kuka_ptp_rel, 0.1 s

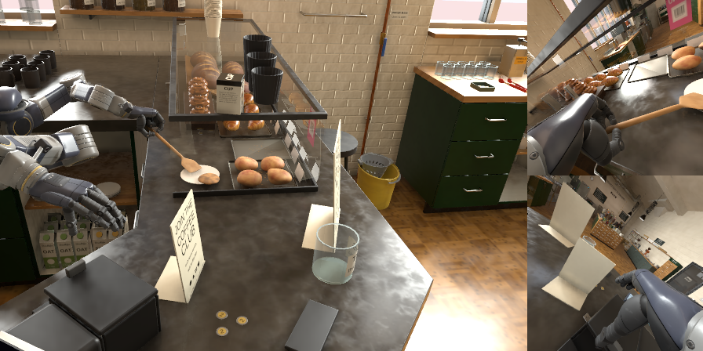R joints -6 109 61 100 -56 -99 -68, 457 -471 201, 36 -11 -93, 88 -29 38, 96, tips 15 -12 123, 21 106 124, 4 106 125, -13 107 122, -28 104 102. L joints 54 98 -75 111 49 -92 91, 542 254 79, 33 1 -94, -77 -57 -28, 1, tips 18 -34 107, 19 -56 108, 7 -45 62, -10 -43 55, -22 -42 50. Torso joints 491. Camera 645 -1258 750, 17 86 -49, 98 -17 5

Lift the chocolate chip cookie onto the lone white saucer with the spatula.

L: PTP_REL {A1 1.36, A2 0.45, A3 0.06, A4 0.78, A5 0.67, A6 0.57, A7 -0.03}
L: GRIP(0.0)
